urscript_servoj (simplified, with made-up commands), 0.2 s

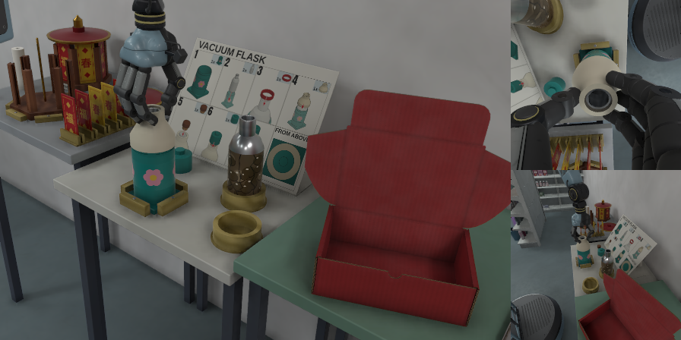R joints -21 60 -36 116 74 32 139, 609 -87 184, 0 0 -100, -87 50 0, 47, tips 0 -33 176, 30 22 177, 0 38 178, -30 22 176. Torso joints 785. Camera -378 -562 622, 86 21 -47, 27 -96 6
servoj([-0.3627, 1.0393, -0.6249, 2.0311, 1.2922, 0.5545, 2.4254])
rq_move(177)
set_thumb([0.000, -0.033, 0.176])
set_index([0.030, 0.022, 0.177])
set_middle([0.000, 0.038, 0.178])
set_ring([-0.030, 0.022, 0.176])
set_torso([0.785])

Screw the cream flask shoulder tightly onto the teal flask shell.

servoj([-0.3808, 1.0556, -0.6487, 2.0302, 1.3198, 0.5758, 2.6530])
set_thumb([0.000, -0.034, 0.176])
set_index([0.030, 0.023, 0.177])
set_middle([0.000, 0.039, 0.178])
set_ring([-0.030, 0.023, 0.176])
